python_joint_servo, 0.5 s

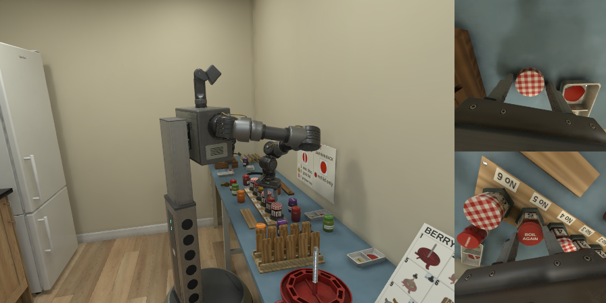R joints 81 32 -119 134 -68 -36 162, 341 -216 94, 12 5 -99, -44 90 -1, 48. L joints 73 44 -126 37 -47 27 -113, 529 618 17, 0 0 -100, -50 -86 0, 68. Torso joints 815. Base. Camera -492 -1348 692, 44 87 -22, 89 -46 -5
right.servo_j([1.414, 0.560, -2.074, 2.346, -1.183, -0.625, 2.825])
right.gripper.move(0.048)
left.servo_j([1.277, 0.771, -2.200, 0.641, -0.826, 0.472, -1.966])
left.gripper.move(0.068)
torso.move(0.815)
base.move(0.000, 0.000, 0.000)

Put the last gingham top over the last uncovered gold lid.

right.servo_j([1.408, 0.565, -2.070, 2.341, -1.175, -0.621, 2.811])
right.gripper.move(0.063)
left.servo_j([1.271, 0.759, -2.211, 0.612, -0.827, 0.502, -1.972])
left.gripper.move(0.047)
